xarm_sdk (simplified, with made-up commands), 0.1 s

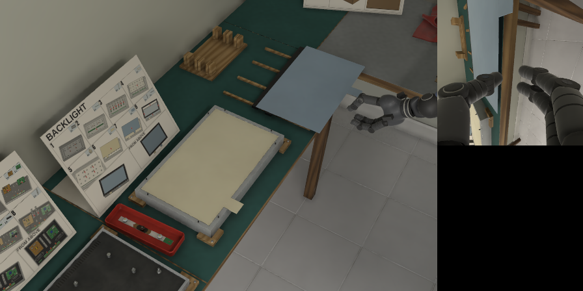R 758 -623 34, 82 -1 -57, -57 -1 -82, 24, tips 0 -24 177, 15 23 179, -15 23 178. Base. Camera 441 742 1304, 37 -57 -74, -84 -54 0
arm.set_servo_cartesian([758.1, -623.0, 34.2, -124.8, -0.7, -90.3])
arm.set_gripper_position(137)
arm.move_thumb(0.0, -24.1, 176.8)
arm.move_index(15.2, 23.0, 178.5)
arm.move_middle(-15.2, 22.7, 177.8)
base.move(0.0, 0.0, 0.0)

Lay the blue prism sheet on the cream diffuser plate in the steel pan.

arm.set_servo_cartesian([748.5, -685.2, 32.1, -125.0, -0.7, -89.9])
arm.set_gripper_position(136)
arm.move_index(15.2, 23.4, 178.4)
arm.move_middle(-15.2, 22.4, 177.9)
base.move(0.0, 0.1, 0.0)
